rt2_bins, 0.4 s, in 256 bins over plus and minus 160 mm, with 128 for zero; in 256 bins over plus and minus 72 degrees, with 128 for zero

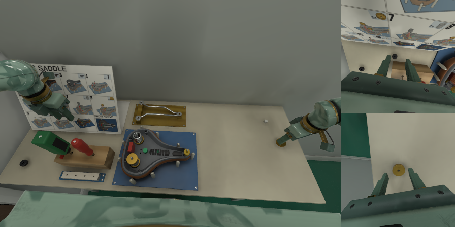R 410 -470 34, 1 1 -100, -34 94 1, 55. L 402 430 135, 0 -1 -100, -9 -100 1, 39. Base. Camera 123 5 615, 56 4 -83, 6 -100 0

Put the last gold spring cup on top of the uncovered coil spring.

0 128 129 111 128 128 129 128 128 128 128 128 128 128 164 128 128 128
